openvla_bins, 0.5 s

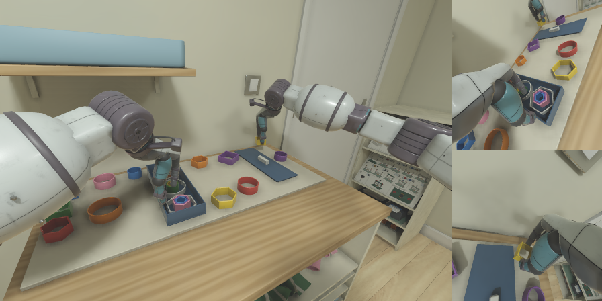R 168 -62 959, -3 92 40, -4 -40 91, 23, tips 21 28 153, 22 88 155, 8 55 81. L -158 104 549, -5 91 41, -13 40 -91, 35, tips 21 -20 153, 22 -95 155, 9 -55 92. Base. Camera 1288, 4 -91 -40

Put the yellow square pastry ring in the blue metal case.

53 146 79 128 108 119 17 128 128 128 128 128 128 128 129 127 49 138 99 126 167 145 74 128 128 128 128 128 128 128 128 128 128 128 128
